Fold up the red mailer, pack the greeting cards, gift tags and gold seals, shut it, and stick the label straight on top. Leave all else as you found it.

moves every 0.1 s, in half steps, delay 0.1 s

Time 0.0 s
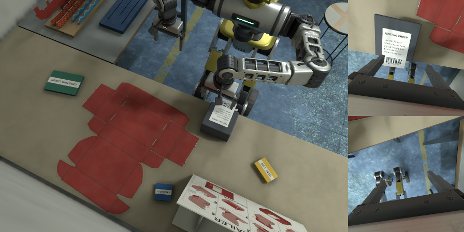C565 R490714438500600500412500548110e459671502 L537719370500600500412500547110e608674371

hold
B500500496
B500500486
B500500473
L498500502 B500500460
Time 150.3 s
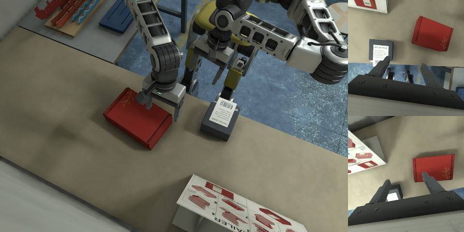C565 R485678338492598483415502552069e469618416 L520683375474594476418491556082e593630346

R451548526503560492492
R453548526503558492500
R452548528503558492492
R450550528503560492500
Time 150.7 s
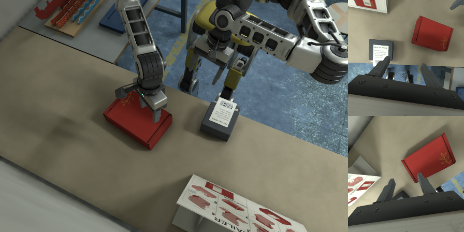C565 R472690344491599490451504587052e461623419 L519683375474594476418491556082e593630347

R453548526504560491492
R453548526504558491500
R453548526501558492492
R453548526503558492500
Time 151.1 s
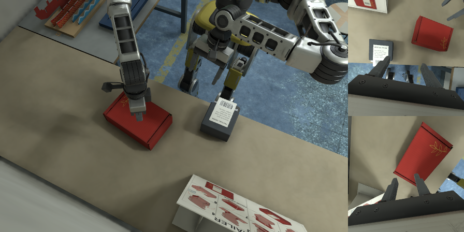C565 R462701350495600496495504600036e455629421 L519683375474594476418491556082e593630347

R455548524503558492492e484520511
R453548524503558492500
R457544525503554492500
R473528515501534496500
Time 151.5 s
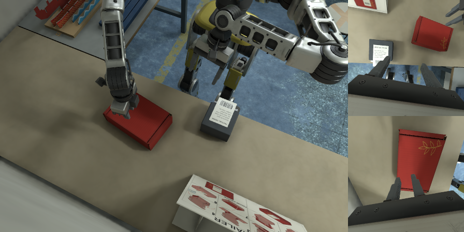C565 R452711355500600500538500593028e451634424 L519683375474594476418491556082e593630347

R491508504500512500500
hold
hold
R500500500
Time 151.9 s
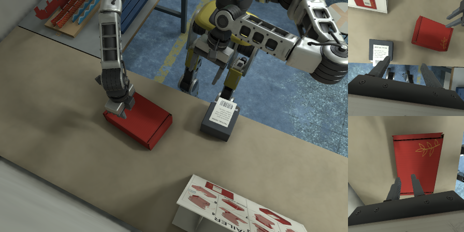C565 R451712356500600500543500590028e451635424 L519683375474594476418491556082e593630347

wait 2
L499502504502500500500
L496508509508498503500
L493512515511496504500
L492514521517494507500
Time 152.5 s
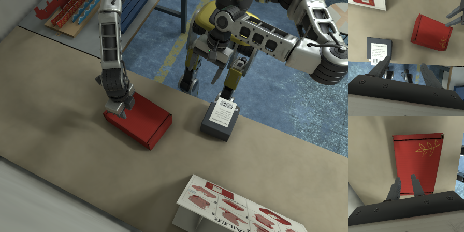C565 R451712356500600500543500590028e451635424 L519685377473594480417487554082e593631346

L491518527521492508500
L488520532527490509500
L485522538530488512500e509542497
L486522544534486512500e510550502
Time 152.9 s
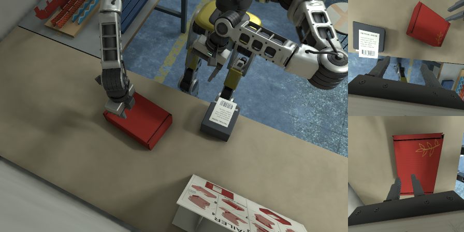C565 R451712356500600500543500590028e451635424 L516689384467594496415471544082e595638346

L485520550541484511500e514552502
L483518552545480512500
L483518552549476513500
L483512552553474511500e527560511
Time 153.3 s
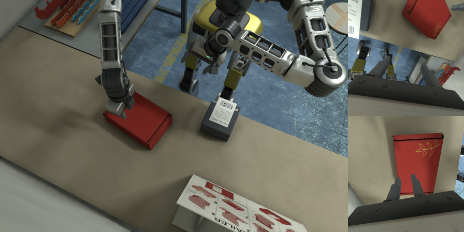C565 R451712356500600500543500590028e451635424 L512693395456588521414453518082e598649347

L483506552555472510500e528564515
L481504547557470510500e531562520
L480500543561466509500e535560522
L483496536564464507500e538558527
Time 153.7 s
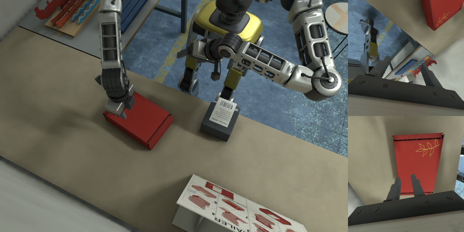C565 R451712356500600500543500590028e451635424 L508694405442569544418448475082e605663351

L485492528564462505500e541556532
L486490520566460504500e544554536
L488490510566460504500e548550541
L492492499567458502500e549544543
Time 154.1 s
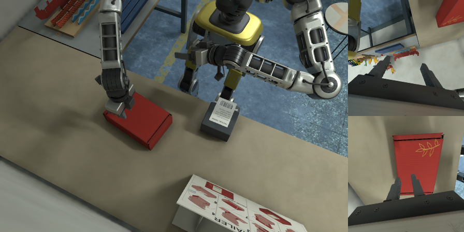C565 R451712356500600500543500590028e451635424 L505692410425542552435469431082e614675359

L496496489567458502500e551540546
L502500480567458500500e552534548
L507504473565456499500
L514510466563456499500
